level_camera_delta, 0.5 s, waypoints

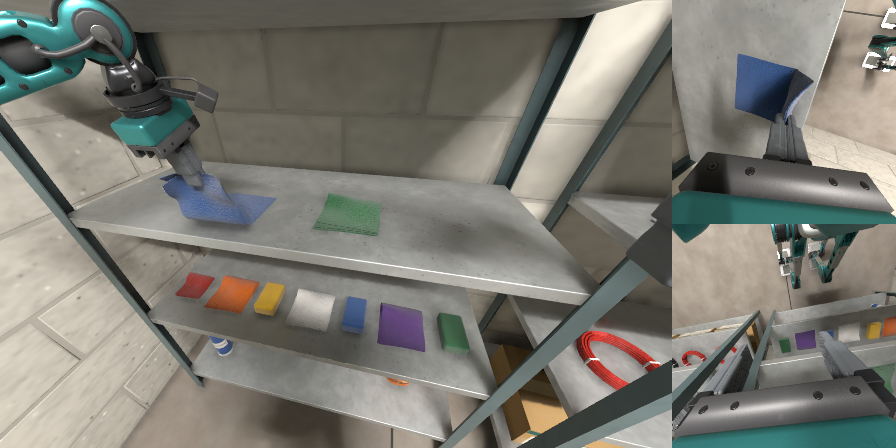R 242 88 85, 0 100 0, -98 0 21, 94. L -256 162 386, 5 96 29, -18 29 -94, 3. Camera 1233, 0 57 82, 100 0 0

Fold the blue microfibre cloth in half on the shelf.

L503500512500502500497
